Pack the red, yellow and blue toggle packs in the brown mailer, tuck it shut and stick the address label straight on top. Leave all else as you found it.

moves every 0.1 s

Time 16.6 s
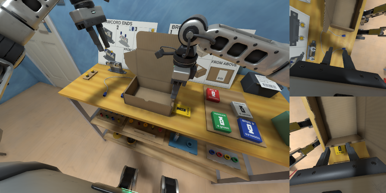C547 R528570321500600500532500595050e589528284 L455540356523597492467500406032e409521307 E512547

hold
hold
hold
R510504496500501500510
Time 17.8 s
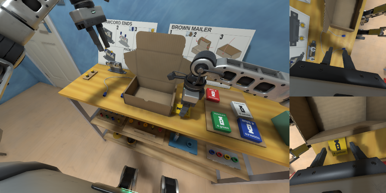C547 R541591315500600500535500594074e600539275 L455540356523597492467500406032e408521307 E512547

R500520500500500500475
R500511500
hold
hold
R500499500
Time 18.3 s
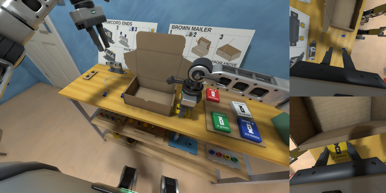C547 R541595316500600500535500594055e600541275 L455540356523597492467500406032e408521307 E512547

R501487500
R502471500500500500490
R503458499
R502454499
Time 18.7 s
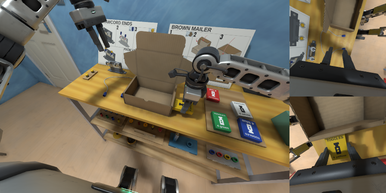C547 R542585315500600500535500594055e601536275 L455540356523597492467500406032e408521307 E512547

R494459503
R483469508
R467483515
R454494521
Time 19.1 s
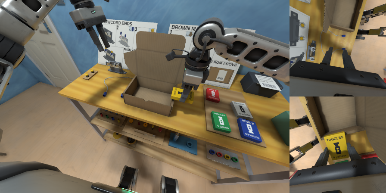C547 R534571319500600500535500594055e594530281 L455540356523597492467500406032e408521307 E512547

R447500524
R445501525
R445502525
R446502524501499500500
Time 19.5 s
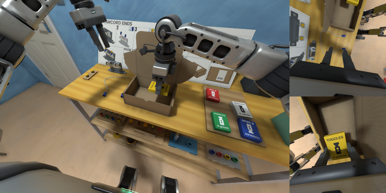C547 R511571329500600499535501594055e571528291 L455540356523597492467500406032e408521307 E512547

R451501522
R459501519
R476501511
hold
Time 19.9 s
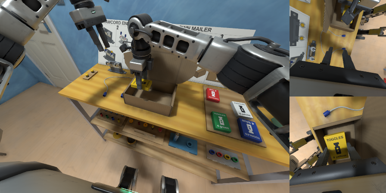C547 R494572336500600499534500594055e551526293 L455540356523597492467500406032e409521307 E512547

hold
R501500501
hold
R500502500
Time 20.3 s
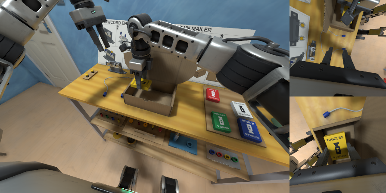C547 R494572337500600500534500594055e551526293 L455540356523597492467500406032e408521307 E512547

R500512500
R500523501
R500532501
R499536500
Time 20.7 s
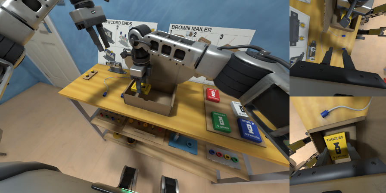C547 R494580337500600500534500594055e551530293 L455540356523597492467500406032e408521307 E512547

R499533500
R500527500
R500520500
R500514500500500500513
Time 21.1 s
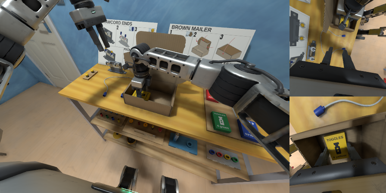C547 R494593337500600500534500594055e551536293 L455540356523597492467500406032e408521307 E512547

R500507500
hold
hold
R500497500
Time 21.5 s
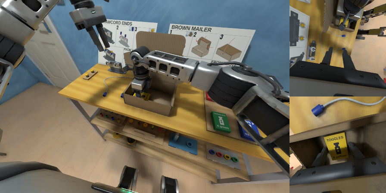C547 R494594337500600500534500594068e551537293 L455540356523597492467500406032e408521307 E512547

R500483500
R501467500
R505458498500501500500
R510457495500502500500
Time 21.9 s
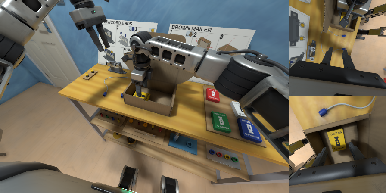C547 R496580336500600500535500594068e552531293 L455540356523597492467500406032e408521307 E512547

R521465490500504500500
R532476485500506500500
R543488480499509500500
R551496476499510500500
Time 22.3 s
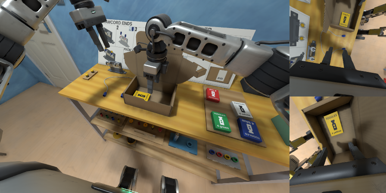C547 R510571329500600501545500590068e568527292 L455540356523597492467500406032e408521307 E512547

R555499474499511500500
R555499474499511500500
R555500474499511500500
R554500475499511500500
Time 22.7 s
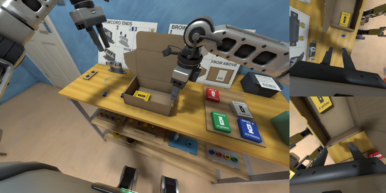C547 R534570318499600501558500581068e592528282 L455540356523597492467500406032e408521307 E512547

R552500479499512499500
R549501484499514499500
R545502493499518500500
R541502502500521500503
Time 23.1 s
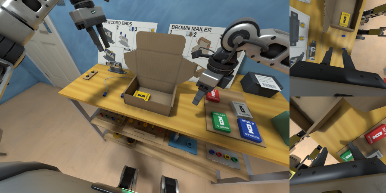C547 R554571313499600500576500565068e608529269 L455540356523597492467500406032e408521307 E512547

R536503512500525500500
R532504520499527500500
R530504524499528499500
R529504524500529499500
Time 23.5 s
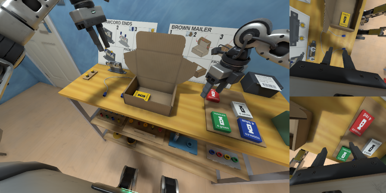C547 R568572322500600500595500530071e611530265 L455540356523597492467500406032e408521307 E512547

R528504524500529500500
R529504525500529500500
R528504525500528499503
R528503525501528499500
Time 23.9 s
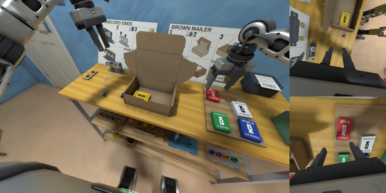C547 R581574332500600499599500487074e609530267 L455540356523597492467500406032e408521307 E512547

R526503523501526500500
R521503518501521500500
R512501511500512499500
R504500504500504499500
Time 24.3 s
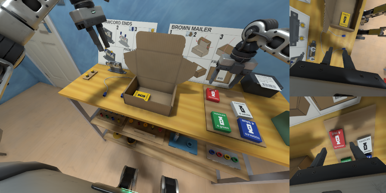C547 R588575339500600500593500462074e607530270 L455540356523597492467500406032e408521307 E512547

hold
hold
R500513500
R500527500
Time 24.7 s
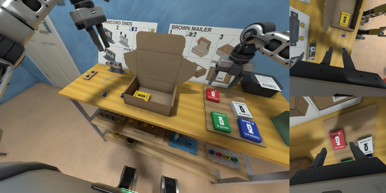C547 R588578339500600500593500462074e607531270 L455540356523597492467500406032e408521307 E512547

R500534500
R500532500
R500528500
R500523500500500500476
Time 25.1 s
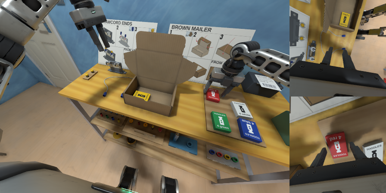C547 R588591339500600500593500462068e607536269 L455540356523597492467500406032e408521307 E512547

R500513500
hold
hold
R500502500500500500492
R499489500
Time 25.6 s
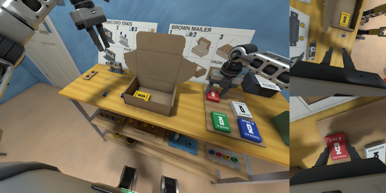C547 R588592339500600500593500462055e606537269 L455540356523597492467500406032e408521307 E512547

R498475499500498500500
R495465496500495500500
R490466491500490500500
R484473486500484500500
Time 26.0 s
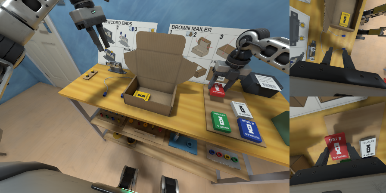C547 R585579336500600500596500473055e608533269 L455540356523597492467500406032e408521307 E512547

R479481482500479500500
R475489478500475500500
R473492476499473501500
R472493476499472501500
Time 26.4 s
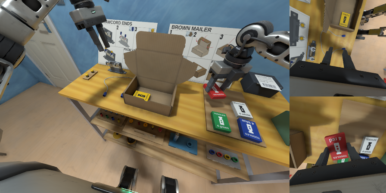C547 R574574327500600500599500510055e610531266 L455540356523597492467500406032e408521307 E512547

R472493476500471500500
R472494476500471500500
R471494476499472500500
R470494479499473500500
